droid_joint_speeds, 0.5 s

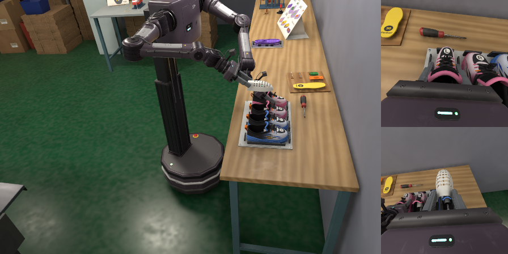R joints 95 79 -104 116 -27 -20 -81, 599 -285 340, 79 21 -57, 26 -97 0, 38. L joints 66 2 -111 59 -40 -58 -26, 623 24 69, 73 24 -65, 31 -95 0, 53. Torso joints 871. Base. Camera 1085 -1460 1061, -47 65 -60, 85 51 -12

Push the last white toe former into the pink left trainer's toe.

[0.00, -0.01, 0.00, -0.01, 0.00, 0.00, 0.00, 0.68, -0.05, -0.06, -0.06, -0.13, 0.10, 0.05, -0.04, 0.25, 0.000, 0.000, 0.000, 0.000]
